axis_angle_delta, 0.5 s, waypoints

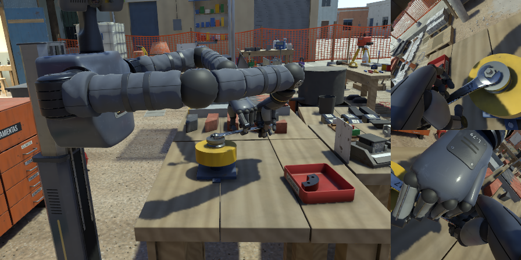R 565 77 101, -3 -2 -100, -48 87 0, 0, tips 16 43 123, 21 53 126, 4 48 124, -12 47 120, -28 49 109. L 488 37 111, 2 -5 -100, -49 87 -5, 21, tips 17 -22 106, 17 -72 107, 6 -43 74, -10 -40 66, -21 -39 59. Base. Camera 508 -911 415, -16 94 -29, 99 15 -5

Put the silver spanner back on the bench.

right position: 1.6 -5.3 0.0; rotation: -0.07 0.26 -0.96 17.4; thumb: 0.2 0.9 -0.3; index: -0.1 -1.3 -0.5; middle: -0.1 -0.2 -0.1; ring: 0.0 0.0 0.1; little: 0.0 0.0 0.0
left position: 0.8 -2.4 0.0; rotation: -0.01 0.00 -1.00 16.9; gripper: 2.1; thumb: 0.0 0.0 0.0; index: 0.0 0.0 0.0; middle: 0.0 0.0 0.0; ring: 0.0 0.0 0.0; little: 0.0 0.0 0.0
